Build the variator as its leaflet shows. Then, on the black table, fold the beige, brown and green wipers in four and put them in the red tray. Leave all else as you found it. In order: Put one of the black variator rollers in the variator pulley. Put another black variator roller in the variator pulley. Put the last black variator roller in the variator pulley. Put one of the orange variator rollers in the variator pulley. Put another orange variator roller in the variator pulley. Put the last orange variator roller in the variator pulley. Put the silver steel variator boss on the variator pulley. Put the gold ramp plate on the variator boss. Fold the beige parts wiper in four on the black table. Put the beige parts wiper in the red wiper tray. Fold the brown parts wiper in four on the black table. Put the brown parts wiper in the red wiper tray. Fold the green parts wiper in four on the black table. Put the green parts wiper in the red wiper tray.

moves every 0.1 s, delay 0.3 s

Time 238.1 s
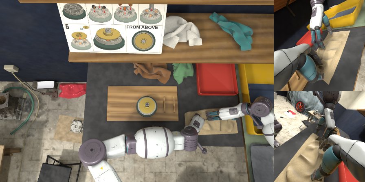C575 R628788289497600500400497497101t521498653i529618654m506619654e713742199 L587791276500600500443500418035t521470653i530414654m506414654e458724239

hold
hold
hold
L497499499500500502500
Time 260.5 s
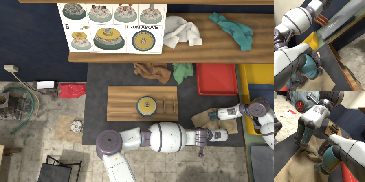C575 R629794289497600500400497497043t521526653i530590654m506590654e712743198 L621794264520597516402521494011t521458653i530425654m506426654e473725248

L485500502t500509500i500495500m500495500e488490497
L485500503t500506500i500499500m500499500
L486500503t500509500i500496500m500496500
L486500503t500507501m500498500
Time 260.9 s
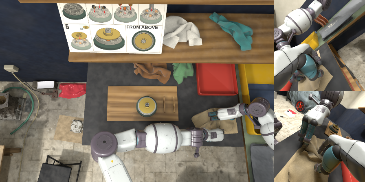C575 R629794289497600500400497497044t521526653i530590654m506590654e712743198 L615794264520597516402521494020t522462653i530422654m506422654e468722247

L487500503t500509500i500494500m500494500
L489500502t500506500i500497500m500497500
L493498502t500509500i500495500m500495500
L497494501
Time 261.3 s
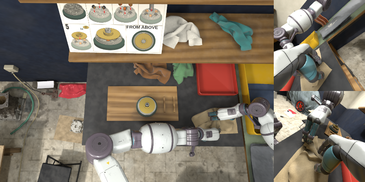C575 R629794289497600500400497497044t521526653i530590654m506590654e712743198 L610794265520597516402521494030t522469653i530418654m506418654e464720245

L503488500t500507500i500494500m500494500
L508483499t500503500i500492500m500492500
L512481498t500503500i500490500m500490500
L512482497t500503500i500492500m500492500
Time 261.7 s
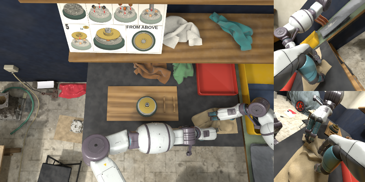C575 R629794289497600500400497497044t521526653i530590655m506590654e712743198 L606793266520597516402521494044t522478653i530413654m506413654e461718243

L511485498m500495500
L508490499
L505495499
L502498499
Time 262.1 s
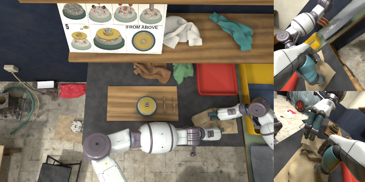C575 R629794289497600500400497497044t521526653i530590654m506590654e712743198 L610786265520597516402521494058t521482653i530403654m506403654e463716245

hold
hold
hold
hold
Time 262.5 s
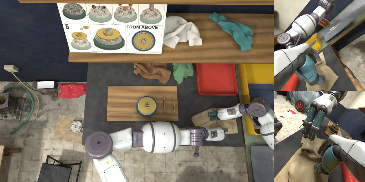C575 R629794289497600500400497497044t521526653i530590654m506590654e712743198 L612783265520597516402521494061t521483653i530401654m506401654e465715247

hold
L500500499
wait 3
L504504498e504500502
L508509496
L512514494
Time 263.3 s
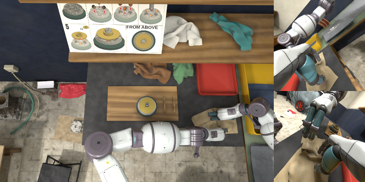C575 R629794289497600500400497497044t521526653i530590655m506590654e712743198 L612783265520597516402521494061t521483653i530401654m506401654e465715247

L512517493
L509516494
L504514497
L502512498
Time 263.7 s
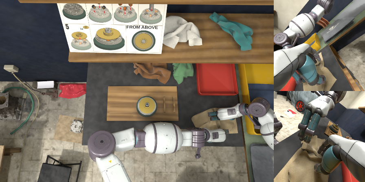C575 R629794289497600500400497497044t521526653i530590654m506590654e712743198 L616787263520597516402521494061t521483653i530401654m506401654e467717248

L502510499
L501507499
L500504500
L500504500
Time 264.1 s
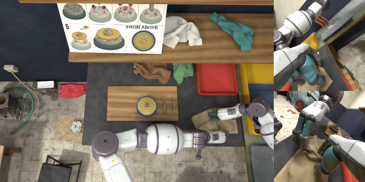C575 R629794289497600500400497497044t521526653i530590655m506590654e712743198 L618792262520597516402521494061t521483653i530401654m506401654e470723247

hold
Lt501501501
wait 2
L498503500
L497503501
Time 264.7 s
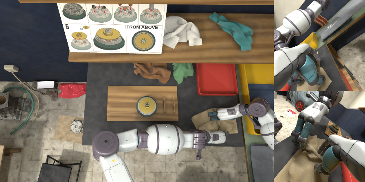C575 R629794289497600500400497497044t521526653i530590654m506590654e712743198 L618793262519597516402520494061t521483653i530401654m506401654e471723247

L495503501
L493503502
L491503502t500504500
L490503502t500507500
L491503502
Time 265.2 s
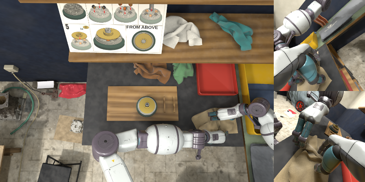C575 R629794289497600500400497497044t521526653i530590654m506590654e712743198 L617793262519597516402520494059t522480653i530401654m506401654e470723247

L491503502t499509500
L492503502
L493503501t499510500
L495503501
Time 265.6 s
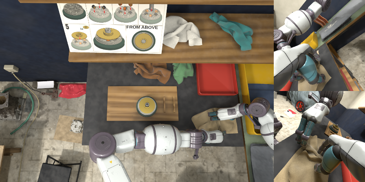C575 R629794289497600500400497497044t521526653i530590654m506590654e712743198 L614793262520597516402521494057t522479653i530401654m506401654e467722246

Lt499510501
hold
Lt499510501
hold
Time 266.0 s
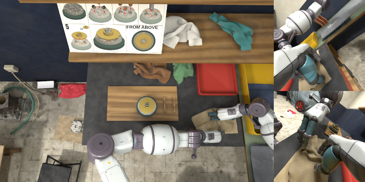C575 R629794289497600500400497497044t521526653i530590655m506590654e712743198 L612793263520597516402521494060t522481653i530401654m506401654e465721245

L497504501
L494504502t499510500
L491504502t499511500
L489504503
L488504503
L487504503
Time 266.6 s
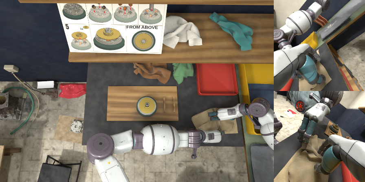C575 R629794289497600500400497497044t521526653i530590655m506590654e712743198 L612793263519597516402521494060t521482654i530401654m506401654e465721245

L486504503e490492496
L486504503t500511499e490492496
L486504503
L487504503
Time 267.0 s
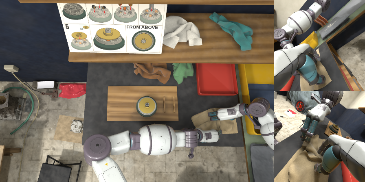C575 R629794289497600500400497497044t521526653i530590655m506590654e712743198 L608793263519597516402521494061t521483654i530401654m506401654e462719243

L487504503
L486504503
L487504503
L487504502t501507500
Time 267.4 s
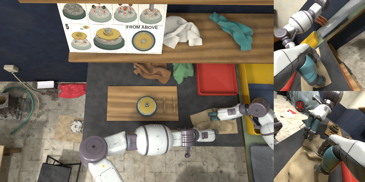C575 R629794289497600500400497497044t521526653i530590655m506590654e712743198 L603793264519597516402521494063t521485653i530401654m506401654e458716242

L488504502t501507501
L490504502
L493502502
L495499502t500509501
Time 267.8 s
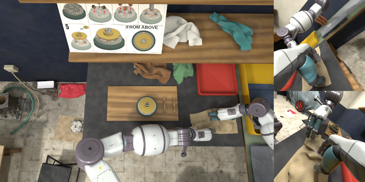C575 R629794289497600500400497497044t521526653i530590655m506590654e712743198 L599793265519597516402521494063t521485653i530401654m506401654e454714239

L498492501
L502485499
L508479497t500497499
L514477496t500493499
